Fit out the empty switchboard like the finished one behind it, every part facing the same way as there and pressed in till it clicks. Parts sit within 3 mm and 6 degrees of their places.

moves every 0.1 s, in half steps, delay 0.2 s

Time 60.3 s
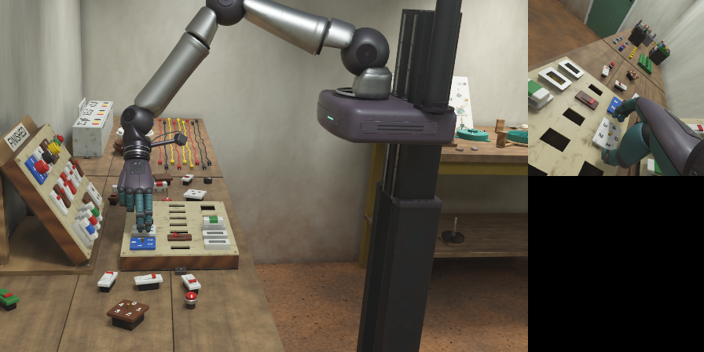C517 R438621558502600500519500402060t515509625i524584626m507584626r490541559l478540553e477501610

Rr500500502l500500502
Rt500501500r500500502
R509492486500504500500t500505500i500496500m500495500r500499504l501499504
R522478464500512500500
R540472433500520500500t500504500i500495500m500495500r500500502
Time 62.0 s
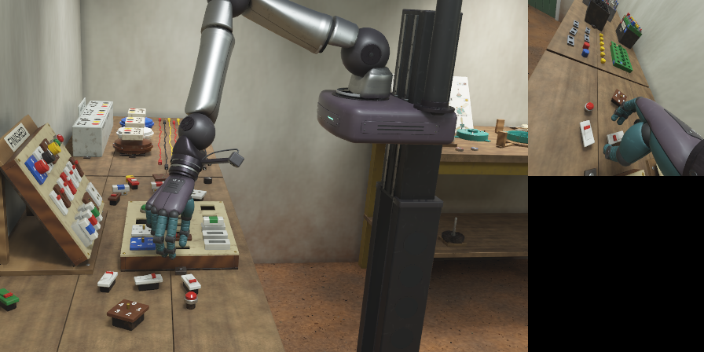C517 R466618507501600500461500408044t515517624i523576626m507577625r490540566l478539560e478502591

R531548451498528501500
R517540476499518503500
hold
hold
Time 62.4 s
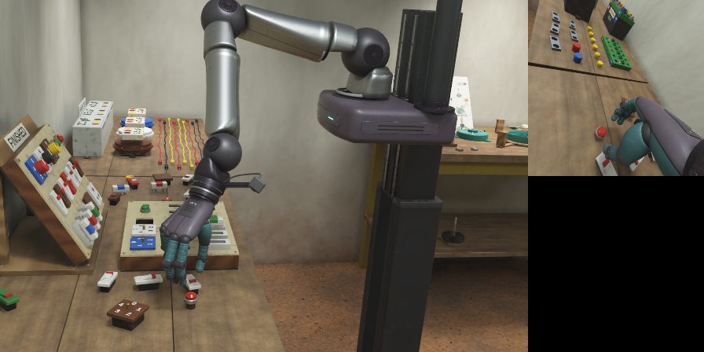C517 R473626495501600500444500417044t515517624i523576625m507577625r490540566l478539560e477514584

hold
R501500502500500500500
hold
hold
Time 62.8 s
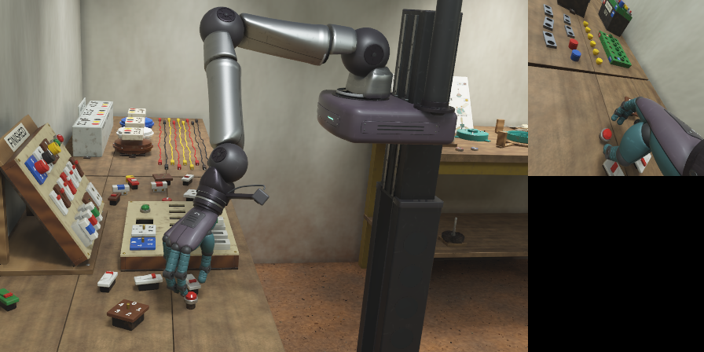C517 R473628494500600500443500418044t515517624i523576625m507577625r490540566l478539560e477516583

R503516501t500505500i500495500m500495500e497520504
R503532501
R503538501t500505500i500495500m500496500
R503532501t500504500i500495500m500496500
R501518502t500504500i500495500m500496500
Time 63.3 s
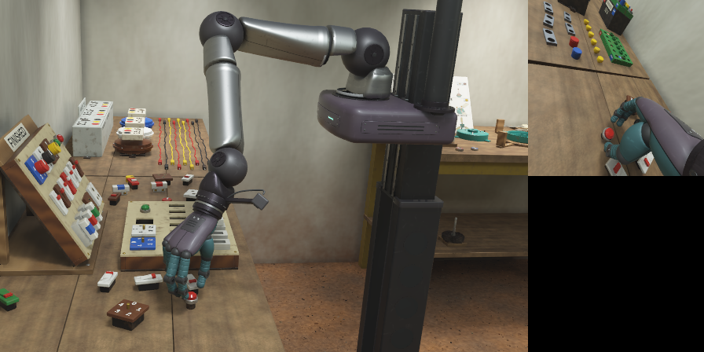C517 R473632494500600500443500418035t515522624i523571626m507572625r490540566l478539560e476520583

Rt500504500i500495500m500496500
Rt500504500i500494500m500496500
Rt500504500i500494500m500496500
Rt500505500i500494500m500496500
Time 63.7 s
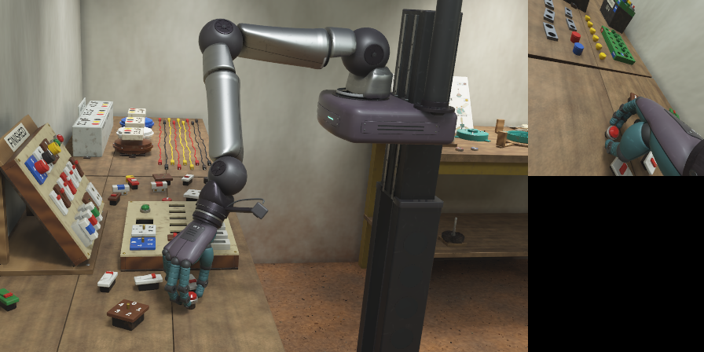C517 R473634494500600500443500418023t515527625i524564626m507566625r490540566l478539560e476522583

Rt500500499i500499500m500496501
Rt500500499i500500499m500495500
Rt500506499i499495499m500499499
Rt501513497i499493498m500498498r500500497l501500498
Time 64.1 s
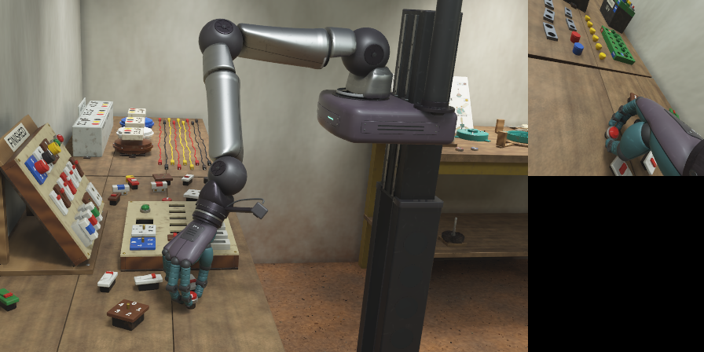C517 R473634494500600500443500418022t515526624i524563626m507562626r490540566l478539560e476522583

R502490504t501514497i499493498
R501460506500504500500m499496498r500500497l501500497
R497426513498508501500i499493498r500500497e500440518
R489402535498514501500r500500497l501500498e499422538
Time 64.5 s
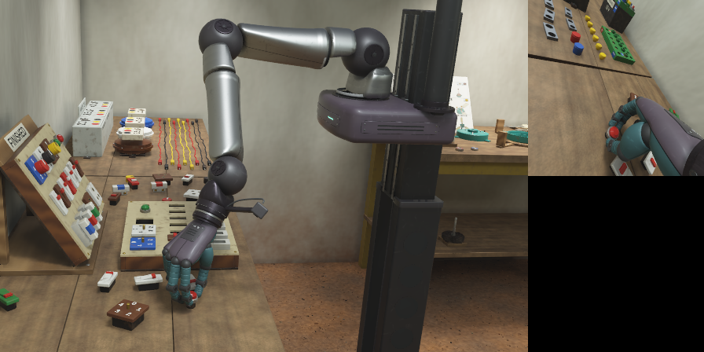C517 R473631494500600500442500419019t515528624i524562626m506563625r490540563l479539557e476521583

R477400561500518500500i499492498r500500497l500500498e501412563
R466420592500522500500r500500497l500500498e501424580
R458444611500522500500t502513497m500495499l500500498e502442591
R455468622500524500500t502515496i498491497m500494498r500501497l500501498e502462600
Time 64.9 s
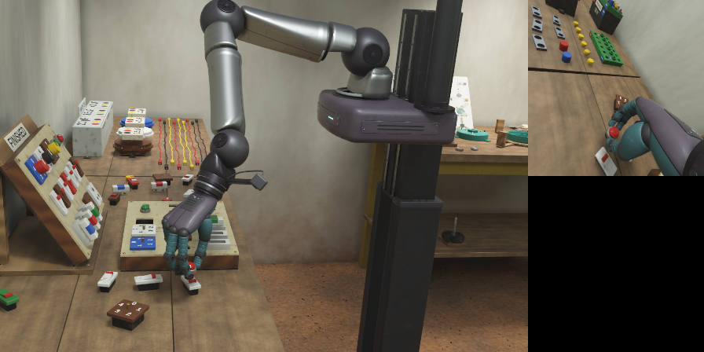C517 R469616504500600500434500425019t515528624i524561626m506563625r490540559l479540554e476508592

R451484628500524500500l500501498e504476604
R450494631502524499500e507484606
R450498631502524499500r500501499l500501499
R450500631500524500500
